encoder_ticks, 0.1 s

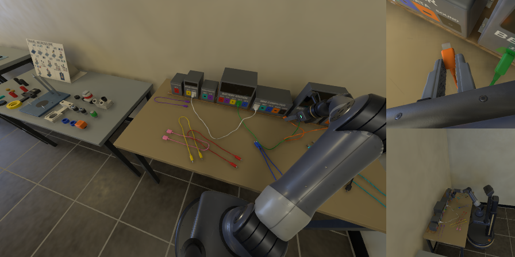R joints 27 50 60 31 64 -84, 642 -184 53, 36 34 -87, 69 -72 0, 17. Torso joints 414. Base. Camera 13 176 593, 58 19 -79, 31 -95 0
2360,2612,2729,2406,2773,1097,17,414,0,0,2048

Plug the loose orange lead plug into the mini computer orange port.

2362,2603,2740,2406,2770,1100,0,414,0,0,2048
